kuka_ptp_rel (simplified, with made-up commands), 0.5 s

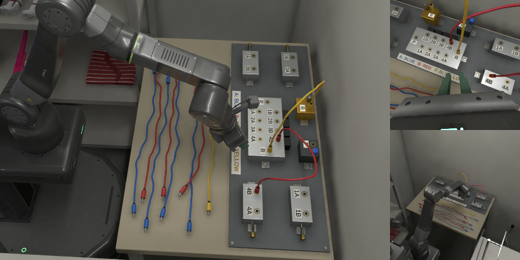R joints 10 37 70 19 52 -44, 673 -115 911, 41 19 -89, 43 -90 1, 20. Torso joints 329. Base. Camera 584 -811 1948, -3 57 -82, 100 5 0

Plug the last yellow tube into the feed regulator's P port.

PTP_REL {A1 -0.50, A2 3.59, A3 -6.92, A4 -10.48, A5 16.86, A6 -6.67}
